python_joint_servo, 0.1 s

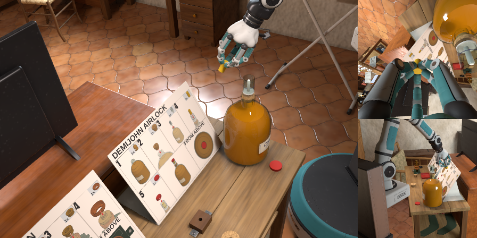R joints 6 14 118 -1 17 -57, 634 -62 367, 50 -6 -86, 55 79 27, 17, tips 0 -16 146, 16 -5 146, 10 14 146, -10 13 146, -15 -5 146. Torso joints 785. Base. Camera 887 904 1033, -5 -73 -68, -98 16 -10
arm.servo_j([0.106, 0.243, 2.062, -0.020, 0.304, -0.989])
arm.gripper.move(0.017)
arm.move_thumb(0.000, -0.016, 0.146)
arm.move_index(0.016, -0.005, 0.146)
arm.move_middle(0.010, 0.014, 0.146)
arm.move_ring(-0.010, 0.013, 0.146)
arm.move_little(-0.015, -0.005, 0.146)
torso.move(0.785)
base.move(0.000, 0.000, 0.000)

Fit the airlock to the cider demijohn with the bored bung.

arm.servo_j([0.071, 0.239, 1.949, -0.002, 0.591, -1.009])
arm.gripper.move(0.002)
arm.move_thumb(0.000, -0.006, 0.141)
arm.move_index(0.002, 0.000, 0.138)
arm.move_middle(0.002, 0.002, 0.138)
arm.move_ring(-0.001, 0.002, 0.139)
arm.move_little(-0.003, -0.003, 0.139)
